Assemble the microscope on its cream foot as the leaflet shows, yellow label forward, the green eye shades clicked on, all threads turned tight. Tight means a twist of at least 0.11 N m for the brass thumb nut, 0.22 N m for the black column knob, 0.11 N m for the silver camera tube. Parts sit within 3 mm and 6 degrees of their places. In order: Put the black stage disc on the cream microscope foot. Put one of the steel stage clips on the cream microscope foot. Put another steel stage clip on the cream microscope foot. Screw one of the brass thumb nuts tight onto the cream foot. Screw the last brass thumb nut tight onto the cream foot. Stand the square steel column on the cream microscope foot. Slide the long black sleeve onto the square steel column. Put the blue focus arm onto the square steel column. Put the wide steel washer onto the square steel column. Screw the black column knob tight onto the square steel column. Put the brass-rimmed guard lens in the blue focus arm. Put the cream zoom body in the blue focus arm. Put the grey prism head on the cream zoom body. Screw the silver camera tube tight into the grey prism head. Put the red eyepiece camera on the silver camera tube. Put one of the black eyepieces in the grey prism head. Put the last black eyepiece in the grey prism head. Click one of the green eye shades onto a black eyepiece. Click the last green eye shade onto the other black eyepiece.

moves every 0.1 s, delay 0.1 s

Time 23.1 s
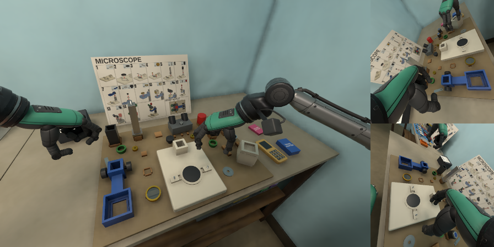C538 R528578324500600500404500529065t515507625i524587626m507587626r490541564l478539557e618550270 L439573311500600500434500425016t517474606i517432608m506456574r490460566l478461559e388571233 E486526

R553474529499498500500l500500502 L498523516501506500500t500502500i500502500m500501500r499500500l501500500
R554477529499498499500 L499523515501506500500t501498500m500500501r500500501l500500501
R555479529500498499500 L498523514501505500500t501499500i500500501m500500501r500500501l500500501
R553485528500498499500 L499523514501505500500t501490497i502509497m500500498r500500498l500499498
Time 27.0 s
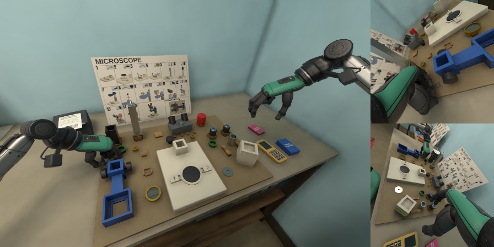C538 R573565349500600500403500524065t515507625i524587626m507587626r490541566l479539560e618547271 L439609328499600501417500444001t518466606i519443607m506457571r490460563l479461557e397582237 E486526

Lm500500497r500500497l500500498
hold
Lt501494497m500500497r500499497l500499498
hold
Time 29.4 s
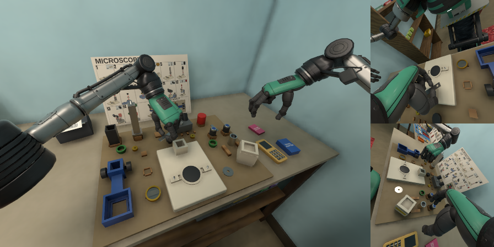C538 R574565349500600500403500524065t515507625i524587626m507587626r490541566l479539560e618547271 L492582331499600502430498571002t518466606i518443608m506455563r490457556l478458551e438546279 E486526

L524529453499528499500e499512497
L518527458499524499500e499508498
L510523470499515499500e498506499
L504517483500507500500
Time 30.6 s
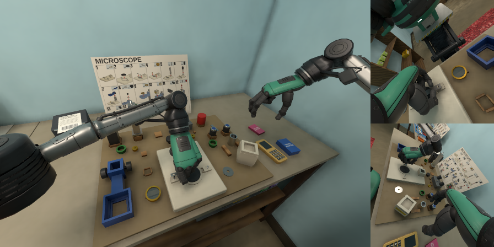C538 R573565349500600500403500524065t515507625i524587626m507587626r490541566l479539560e618547271 L502598310499600501466498594002t517467608i519444607m506455563r490457556l478458551e437551278 E486526

L501503498500498498500t501492496i501504498
L501504498501497498500
L501505499
L500505499
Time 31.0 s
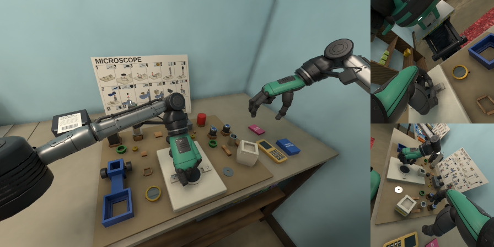C538 R573565349500600500403500524065t515507625i524587626m507587626r490541566l479539560e618547271 L502599310501600502463499593002t517466608i519444607m506455563r490457556l478458551e435552278 E486526

L500505499
L500505499
L500499499
hold
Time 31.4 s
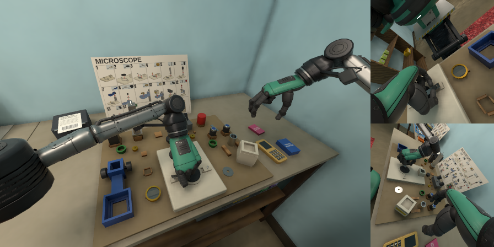C538 R573565349500600500403500524065t515507625i524587626m507587626r490541566l479539560e618547271 L502601310501600502463498593002t518466607i519444607m506455563r490457556l478458551e435553278 E486526

hold
L500500499
hold
hold
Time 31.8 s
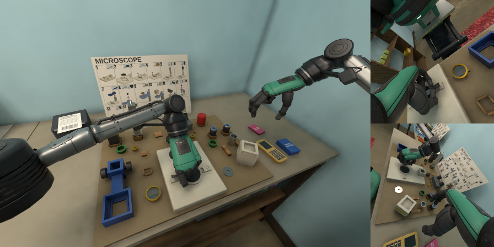C538 R573565349500600500403500524065t515507625i524587626m507587626r490541566l479539560e618547271 L502601310501600502463498593002t517466607i519444607m506455563r490457556l478458551e435553278 E486526

hold
L500501499
L500502499
L500503499
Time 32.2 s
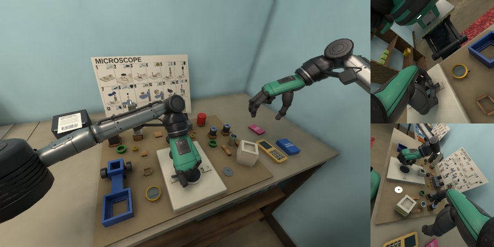C538 R573565349500600500403500524065t515507625i524587626m507587626r490541566l479539560e618547271 L502601310501600502463498593002t517466607i519444607m506455563r490457556l478458551e435553278 E486526

L500504499
hold
L500499499
hold
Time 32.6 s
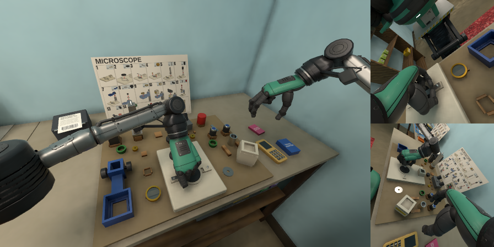C538 R573565349500600500403500524065t515507625i524587626m507587626r490541566l479539560e618547271 L502602310501600502463498593002t517466607i519443608m506455563r490457556l478458551e435554278 E486526

hold
hold
hold
hold
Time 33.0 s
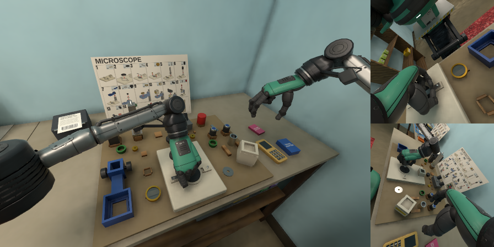C538 R573565349500600500403500524065t515507625i524587626m507587626r490541566l479539560e618547271 L502602310501600502463498593002t517466607i519443608m506455563r490457556l478458551e435554278 E486526

hold
Rt501498500i499503500m499495498
Rt500492500i496509500m498481490
Rt500486499i494514499m499462470
Rt500484499i493514498m500465456
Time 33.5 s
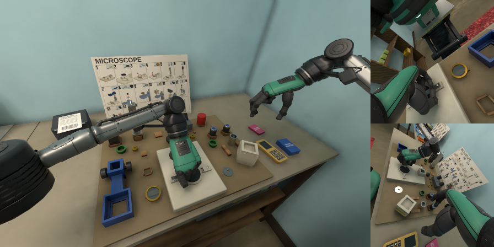C538 R573565349500600500403500524066t515502625i521594626m505571618r490541566l479539560e618547271 L502602310501600502463498593002t517466607i519443608m506455563r490457556l478458551e435554278 E486526

Rm502481463
hold
Lt502493496
Rt500499500m500500498
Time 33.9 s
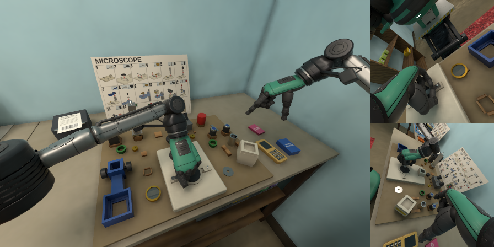C538 R573565349500600500403500524071t515488623i516605624m506544575r490541566l479539560e618547271 L502602310501600502463498593002t517466607i519443608m506455563r490457556l478458551e435554278 E486526

R500499499t500507501i500498500 Lt501495497i500504498
R498495500500503500500t500513501i499493501 Lt500498499i500501499
R496492502500507500500t500513501i499488501 Lt499500500i500499500
R493493507500512500500t500510501i500485496 L500499498t499501500i500498500
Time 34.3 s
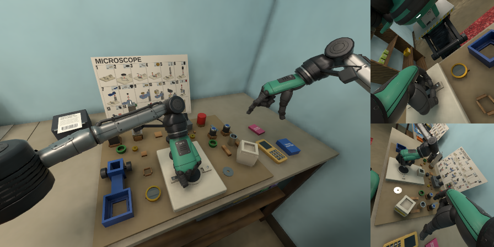C538 R573564349500600500404500526060t515496624i515600625m506544574r490541566l479539560e618547271 L502602310501600502463498593002t518466607i519443608m506455563r490457556l478458551e435554278 E486526

R490497511500517500500i500486490 L500498498t500503500i500498500
R486504514500523500500t500501498i501488483 L498492499500497500500t500506500i499493500m500501504r500501502l500501501
R484509516501527500500t500500497i501490488 L495485498500493500500t500504500m500501506r500502506l501502506
R484512517501528500500t500504493i501490494 L489480497500486499500t500502500m500500506r500501504l500501504
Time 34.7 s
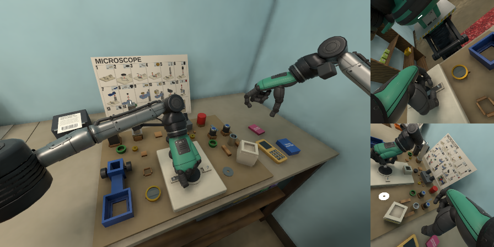C538 R568564355500600499415500552042t515504625i516579611m506544574r490541566l479539560e617547272 L502599310501600502460498592009t517470607i518438608m506456565r490458557l478459551e434553277 E486526

R484513517501529500500t501510486i502490499 L484477495499479499500m500500506r500503504l500501502
R484514516500529500500t501510484i501494499 L478475494499472500500m500501505r500502504l501502503
R484515516500529500500t501510489i501495500 L474475493499469500500m500501504e453494481
R484516515501529500500t501509495i500496500 L471476493499468500500e452492476
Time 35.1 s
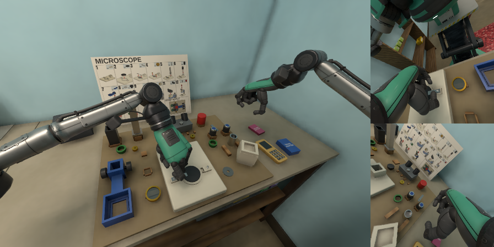C538 R562570362500600499443501582026t516515609i517569608m506544574r490541566l479539560e616549274 L495590308501600502432499573010t517471607i518435608m506457573r490461563l479462557e421552274 E486526

R484516515501529500500t501510498 L470476493498468499500r500499502l500500501e455492473
R484516514501529499500t500504499i500498499 L469476493498468499500l500499501
R485517514501529499500t500505498i502491496m500500498r500500498l500501498 L468478493499467500500
R485517514501529499500t500501500i500499500m500500501r500500501l501500500 L468479493499467500500l500499501
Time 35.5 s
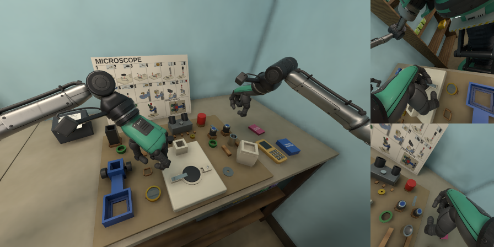C538 R555577369499600499482500598014t517525606i518565607m506544574r490541566l479539560e611553279 L482580306501600502406501534010t517471607i518435608m506457574r490460566l479461559e401549262 E486526

R485517514500529499500t500503500m500500501l500500501 L468479493499468500500
R485518514500529499500t501505499i500499500m500500499r500499500l501500500 L467479492499468500500e471486462
R486519513500529499500t501502500i500502500m500501500r500499500l500500501e469508522 L466480492499468501500e474485460
R487519512501529499500t500500501m500500501l500500501 L466482492499468501500e478487460
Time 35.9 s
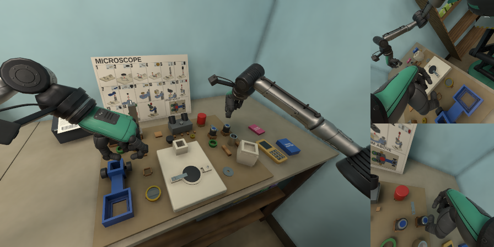C538 R549584376498600499524501597008t517530605i518562607m506544573r490540566l479539559e600558288 L468571303501600501401501486010t517471607i518435608m506457574r490460566l478461559e387544246 E486526

R487519512501528499500i499503501m500500501l500500501 L466483493499468500500e482487460
R488521511500528499500r500501500 L465484492499468500500e485490460
R489521510500528499500l500500499 L465486492499468501500
R491520507500525499500 L468492493499471501500
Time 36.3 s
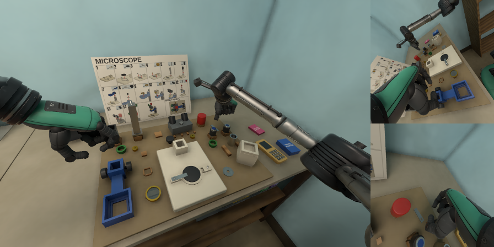C538 R544593381498600500561501579010t517529607i517565608m506544574r490540566l479539560e586561296 L453565300500600501418501443010t517471607i518435608m506457574r490460566l478461559e378539229 E486526

R493518505500520499500 L472497494500475501500
R496515503500514499500 L480503495500482501500
R498512501501509499500 L488508496499490500500
R499507500 L495507498499496500500
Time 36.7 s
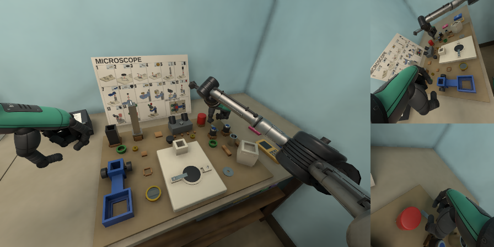C538 R541601384499600500580501560010t517529607i517565608m506544574r490540566l479539559e574562300 L443564298500600501441500419010t517471607i518435608m506457574r490460566l478461559e376537216 E486526

R500503499500501500500
hold
hold
R500499499
hold
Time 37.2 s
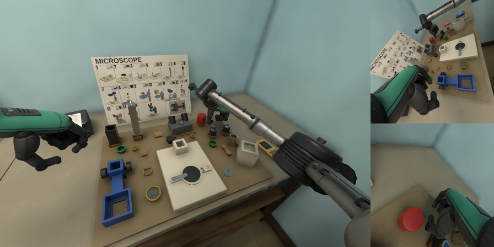C538 R541602384499600500581501559010t517529607i517565608m506544574r490540566l479539559e572563300 L442566298500600500443500418010t517471607i518435608m506457574r490460566l478461559e375538215 E486526

L500500499
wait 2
R501504499
R501509500
R500514500
R500515500
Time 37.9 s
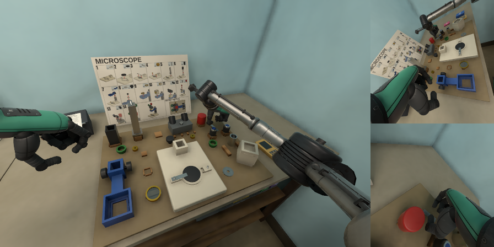C538 R541604384499600500581501559010t517529607i517565608m506544574r490540566l479539559e572564300 L442566298500600500442500418010t517471607i518435608m506457574r490460566l478461559e375538215 E486526

R500514499501500501500
R500510499t500503500i500497500
R501506499t500505500i500495500
hold
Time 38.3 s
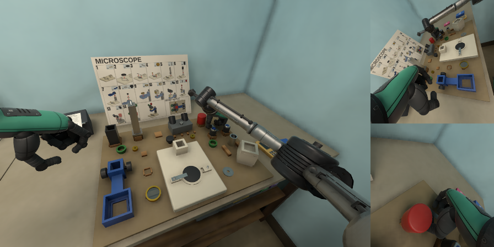C538 R541610384498600500581501559009t517530607i518565608m506544574r490540566l479539559e572566299 L442566298500600500442500418010t517471607i518435608m506457574r490460566l478461559e375538215 E486526

Ri500495500
Ri500495500
Rt500501500
Rt500502500i500495500
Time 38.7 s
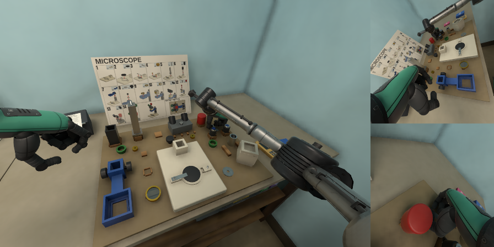C538 R541610385498600501581501559002t517534607i518560608m506544574r490540566l479539559e572566299 L442566298500600500442500418010t517471607i518435608m506457574r490460566l478461559e375538215 E486526

Rt500503500i500495500
Rt500499499i500499499
Rt501502498i501498498m500500499r500500499
Rt501504497i501496497m500500497r500500497l501500497
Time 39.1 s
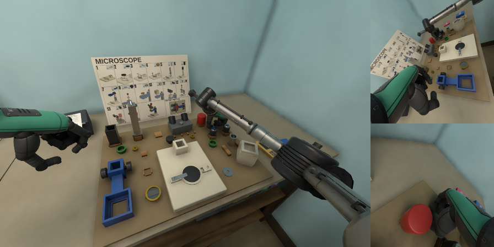C538 R541610385498600501581501558001t517535607i518557608m506544574r490540566l479539559e572566299 L442566298500600500442500418010t517471607i518435608m506457574r490460566l478461559e375538215 E486526

Rt501506497i501495498
Rm500500497r500500497
Ri501494498m500500497r500500497l501500498
Rm500500497l501500498
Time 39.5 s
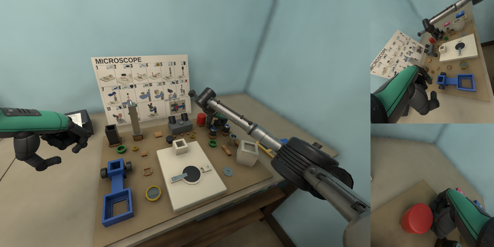C538 R541610385498600501581501559001t517535606i519558607m506544571r490540563l479539557e572566299 L442566298500600500442500418010t517471607i518435608m506457574r490460566l478461559e375538215 E486526

Rm500500497r500500497l500500498
Rt501506497m500500497l500500498
Rm500500497r499500497l500500498
R499500499
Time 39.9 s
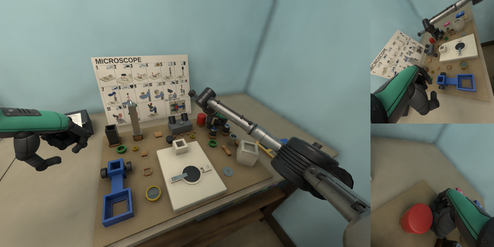C538 R541610385498600501581501558001t518535606i519557608m506544567r491540559l479539554e572566299 L442566298500600500442500418010t517471607i518435608m506457574r490460566l478461559e375538215 E486526

Rm500500497r500501498l500501498
hold
R500499499
R500497499i501494497m500501499r499501499l500501499
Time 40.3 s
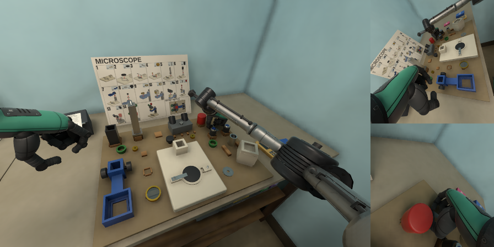C538 R541610385498600501581501559001t518535606i519557608m506544563r490541557l479540552e572566299 L442566298500600500442500418010t517471607i518435608m506457574r490460566l478461559e375538215 E486526

R501490499
R501482499500499500500
R498472497500496500500r500502499l500501500
R493464493500492500500
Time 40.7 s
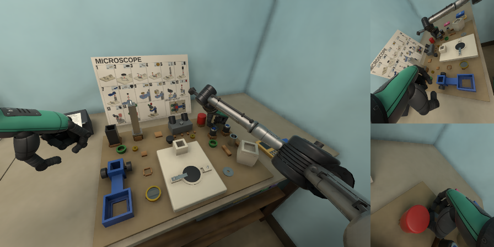C538 R541606384498600500581501559001t518535606i519557608m506545562r490542556l478541551e572565299 L442566298500600500442500418010t517471607i518435608m506457574r490460566l478461559e375538215 E486526

R482461482500483500500e514489500
R471465471500474500500e519492497
R466473460500470500500
R465482453499469500500
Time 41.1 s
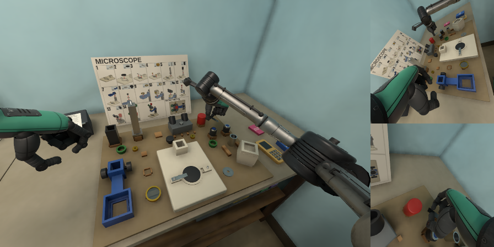C538 R534592378498600501565500576001t518535606i519557608m506545562r490543555l478542551e578561299 L442566298500600500442500418010t517471607i518435608m506457574r490460566l478461559e375538215 E486526

R468490447499468500500
R472496443499468500500
R479501440499468500500e528503484
R485504438499468501500e531501481
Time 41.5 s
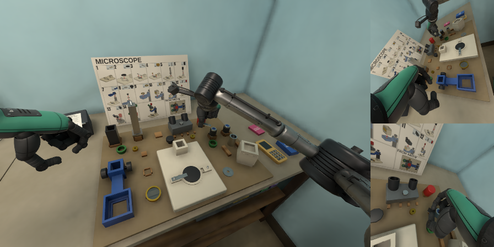C538 R520586356499600501524499597001t518535606i519557608m506545562r490543555l478542551e588564294 L442566298500600500442500418010t517471607i518435608m506457574r490460566l478461559e375538215 E486526

R492509437499468501500e535499476
R498513438499469501500
R503517445499471500500
R506520455499475500500
